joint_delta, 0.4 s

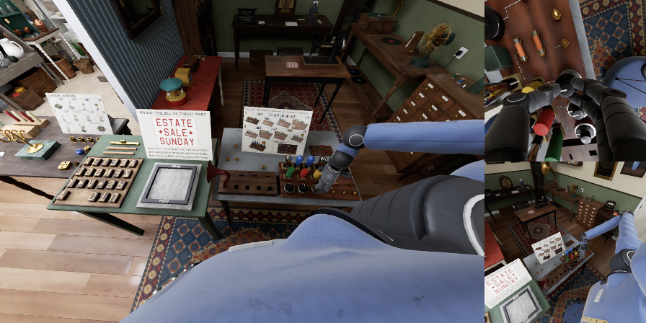R joints 98 93 -134 130 -63 -31 -13, 360 -572 109, 5 -12 -99, -71 69 -12, 14, tips 0 -19 176, 15 19 178, -15 17 177. Torso joints 861. Base. Head -20 54. Camera 121 -35 890, 55 -19 -82, -34 -94 -1

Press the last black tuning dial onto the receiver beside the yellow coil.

R493480499483497532478486t500522491i500479491m500483492 B500500500
